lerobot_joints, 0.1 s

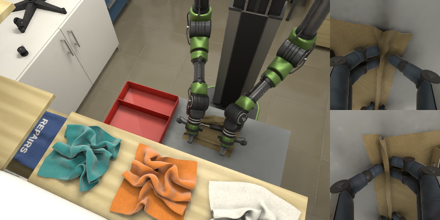R joints -19 -1 76 -18 -38 -150, 483 -103 14, 0 2 -100, -100 0 0, 11, tips 0 -13 142, 12 16 144, -12 15 144. L joints -26 2 72 -25 -40 -139, 488 55 15, 0 -1 -100, 100 0 0, 14, tips 0 14 142, 12 -17 144, -12 -17 144. Torso joints 796. Base. Camera 951 33 1183, -42 -24 -88, -38 92 -8
{"right_j1.pos": -18.9, "right_j2.pos": -1.2, "right_j3.pos": 76.5, "right_j4.pos": -18.3, "right_j5.pos": -38.1, "right_j6.pos": -150.2, "right_grip.pos": 9, "right_thumb_x.pos": 0.0, "right_thumb_y.pos": -12.8, "right_thumb_z.pos": 141.8, "right_index_x.pos": 11.5, "right_index_y.pos": 16.0, "right_index_z.pos": 143.9, "right_middle_x.pos": -11.5, "right_middle_y.pos": 14.7, "right_middle_z.pos": 144.1, "left_j1.pos": -25.9, "left_j2.pos": 2.3, "left_j3.pos": 72.4, "left_j4.pos": -25.2, "left_j5.pos": -40.0, "left_j6.pos": -139.2, "left_grip.pos": 11, "left_thumb_x.pos": 0.0, "left_thumb_y.pos": 13.7, "left_thumb_z.pos": 141.6, "left_index_x.pos": 11.5, "left_index_y.pos": -17.0, "left_index_z.pos": 144.1, "left_middle_x.pos": -11.5, "left_middle_y.pos": -17.2, "left_middle_z.pos": 144.4, "t1.pos": 795.6, "forward.pos": 0.0, "left.pos": 0.0, "turn_left.pos": 0.0}

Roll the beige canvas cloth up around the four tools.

{"right_j1.pos": -19.0, "right_j2.pos": -1.8, "right_j3.pos": 77.0, "right_j4.pos": -18.4, "right_j5.pos": -38.0, "right_j6.pos": -150.0, "right_grip.pos": 0, "right_thumb_x.pos": 0.0, "right_thumb_y.pos": -5.7, "right_thumb_z.pos": 139.9, "right_index_x.pos": 11.5, "right_index_y.pos": 8.2, "right_index_z.pos": 142.6, "right_middle_x.pos": -11.5, "right_middle_y.pos": 7.4, "right_middle_z.pos": 142.6, "left_j1.pos": -26.1, "left_j2.pos": 1.8, "left_j3.pos": 73.0, "left_j4.pos": -25.5, "left_j5.pos": -39.9, "left_j6.pos": -138.8, "left_grip.pos": 0, "left_thumb_x.pos": 0.0, "left_thumb_y.pos": 6.5, "left_thumb_z.pos": 139.7, "left_index_x.pos": 11.5, "left_index_y.pos": -9.2, "left_index_z.pos": 142.6, "left_middle_x.pos": -11.5, "left_middle_y.pos": -9.2, "left_middle_z.pos": 142.8, "t1.pos": 795.6, "forward.pos": 0.0, "left.pos": 0.0, "turn_left.pos": 0.0}
